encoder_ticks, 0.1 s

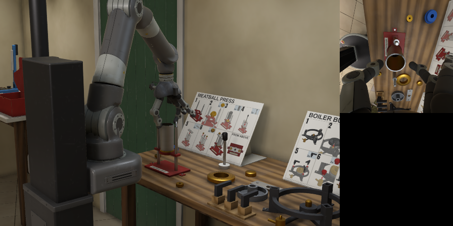R joints -28 20 2 104 -18 62 12, 526 258 215, 5 2 -100, 100 3 5, 68, tips 0 -47 176, 30 123 158, 0 45 178, -30 122 160. Torso joints 718. Base. Camera -640 -1217 654, 61 76 -21, 78 -62 0
1730,2272,2066,3230,1840,2758,2179,68,0,-47,176,30,123,158,0,45,178,-30,122,160,718,0,0,2048

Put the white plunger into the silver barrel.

1740,2259,2057,3185,1822,2828,2161,52,0,-36,176,30,124,158,0,35,178,-30,124,157,718,0,0,2048
